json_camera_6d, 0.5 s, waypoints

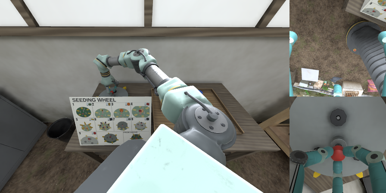R -260 -41 755, 0 69 72, -86 37 -35, 19, tips 0 -17 145, 16 10 146, -15 8 146. L -483 107 220, 0 69 72, 64 -55 53, 142, tips 0 82 147, 71 -41 147, -71 -41 147. Base. Head -50 46. Camera 1444, 0 -69 -72
{"right": {"position": [-0.260, -0.041, 0.755], "rotation": [0.503, 0.626, -0.596, -0.864, 0.365, -0.346], "gripper": 0.019, "thumb": [0.000, -0.017, 0.145], "index": [0.016, 0.010, 0.146], "middle": [-0.015, 0.008, 0.146]}, "left": {"position": [-0.483, 0.107, 0.220], "rotation": [-0.766, -0.465, 0.444, 0.643, -0.551, 0.532], "gripper": 0.142, "thumb": [0.000, 0.082, 0.147], "index": [0.071, -0.041, 0.147], "middle": [-0.071, -0.041, 0.147]}, "base": [0.000, 0.000, 0.000], "head": [-0.873, 0.802]}

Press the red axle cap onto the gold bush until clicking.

{"right": {"position": [-0.260, -0.025, 0.771], "rotation": [0.503, 0.626, -0.596, -0.864, 0.365, -0.347], "gripper": 0.004, "thumb": [0.000, 0.005, 0.132], "index": [-0.014, -0.008, 0.124], "middle": [0.014, -0.008, 0.124]}, "left": {"position": [-0.483, 0.107, 0.220], "rotation": [-0.766, -0.465, 0.444, 0.643, -0.551, 0.532], "gripper": 0.142, "thumb": [0.000, 0.082, 0.147], "index": [0.071, -0.041, 0.147], "middle": [-0.071, -0.041, 0.147]}, "base": [0.000, 0.000, 0.000], "head": [-0.873, 0.802]}
